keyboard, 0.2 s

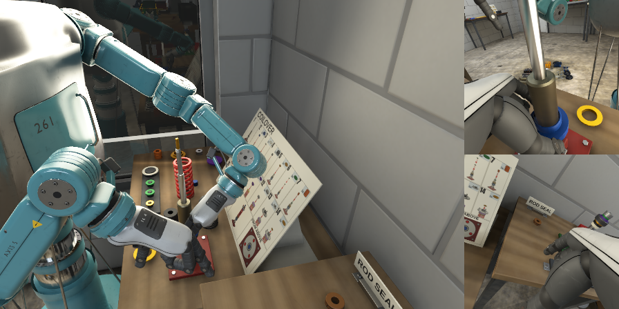R -95 409 328, 2 99 13, 99 0 -16, 72, tips 15 -12 123, 16 105 124, 6 44 74. L -107 525 531, -50 85 19, 36 1 93, 36, tips 16 -11 125, 15 -81 125, 7 -43 66. Base. Camera 1329, 0 51 86, 100 0 0

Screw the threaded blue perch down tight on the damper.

R> x1 L> e1 thumb 1 1 0 index 0 -2 0
